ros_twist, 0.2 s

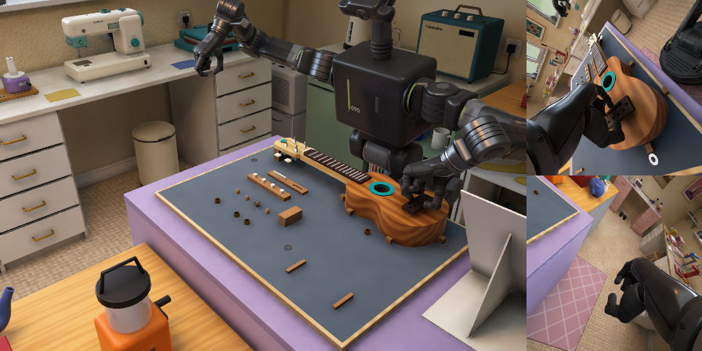R 424 -386 183, 0 0 -100, 100 0 0, 10, tips 18 29 107, 18 65 107, 6 44 74, -10 40 66, -22 39 59. L 415 409 82, 22 2 -97, -1 100 2, 16, tips 17 -25 107, 17 -67 108, 7 -45 63, -10 -43 55, -22 -42 51. Base. Camera 1245 870 686, -55 -66 -51, -77 64 -1

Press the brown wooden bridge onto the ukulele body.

right_twist: {linear: {x: 0.000, y: 0.000, z: 0.000}, angular: {x: 0.00, y: 0.00, z: 0.00}}
right_gripper: {position: 0.011}
right_thumb: {thumb_x: 0.000, thumb_y: 0.000, thumb_z: 0.000}
right_index: {index_x: 0.000, index_y: 0.000, index_z: 0.000}
right_middle: {middle_x: 0.000, middle_y: 0.000, middle_z: 0.000}
right_ring: {ring_x: 0.000, ring_y: 0.000, ring_z: 0.000}
right_little: {little_x: 0.000, little_y: 0.000, little_z: 0.000}
left_twist: {linear: {x: 0.002, y: 0.001, z: -0.006}, angular: {x: 0.00, y: 0.00, z: 0.00}}
left_gripper: {position: 0.001}
left_thumb: {thumb_x: 0.000, thumb_y: 0.000, thumb_z: 0.000}
left_index: {index_x: 0.000, index_y: 0.000, index_z: 0.000}
left_middle: {middle_x: 0.000, middle_y: 0.000, middle_z: 0.000}
left_ring: {ring_x: 0.000, ring_y: 0.000, ring_z: 0.000}
left_little: {little_x: 0.000, little_y: 0.000, little_z: 0.000}
cmd_vel: {linear: {x: 0.000, y: 0.000}, angular: {z: 0.00}}
